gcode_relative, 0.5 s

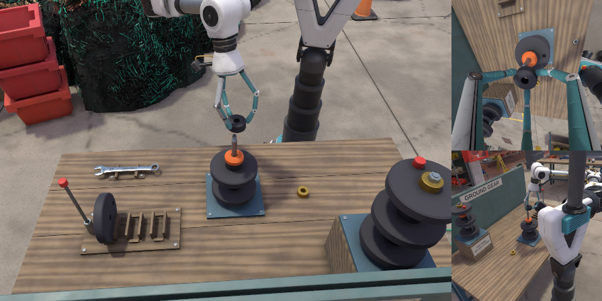R 542 -178 322, 21 20 -96, -94 30 -14, 48, tips 0 -32 198, 24 14 199, -27 17 199. Base. Camera 1242 7 971, -65 -20 -73, -28 96 -1

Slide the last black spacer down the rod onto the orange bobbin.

G91 G1 X9.1 Y-0.5 Z-0.3 A0.3 B0.0 C-1.5 S33.9
